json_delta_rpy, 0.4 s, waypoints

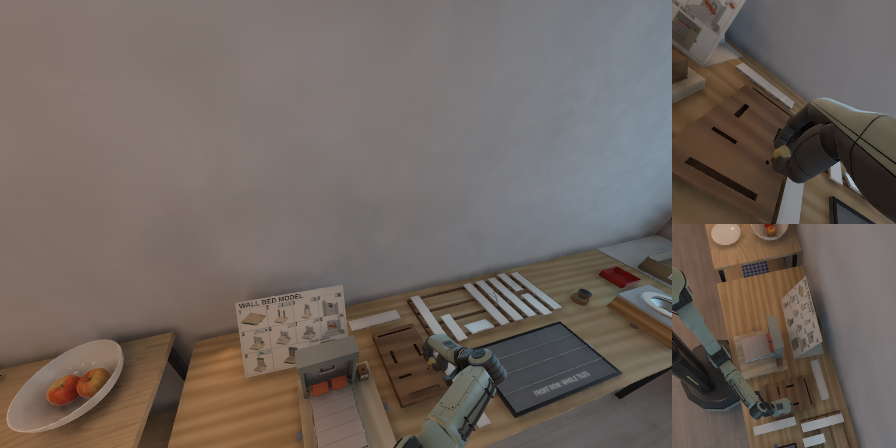R 295 -566 92, 3 0 -100, 97 -25 3, 14, tips 19 39 148, 31 71 150, 8 73 150, -14 50 69. Base. Head -30 33. Camera 108 -45 980, 73 -41 -55, -50 -87 0

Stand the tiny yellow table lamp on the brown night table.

{"arm": {"position": {"x": 19.1, "y": 48.7, "z": 27.0}, "rotation": {"roll": 0.0, "pitch": 0.0, "yaw": -0.5}, "grip": 0.00, "thumb": {"thumb_x": 2.1, "thumb_y": 19.7, "thumb_z": -6.5}, "index": {"index_x": -1.6, "index_y": -10.6, "index_z": -3.5}, "middle": {"middle_x": 0.0, "middle_y": -9.9, "middle_z": -4.4}, "ring": {"ring_x": 0.0, "ring_y": 0.9, "ring_z": -1.8}}, "base": {"forward": 0.5, "left": 0.0, "turn_left": -0.1}}
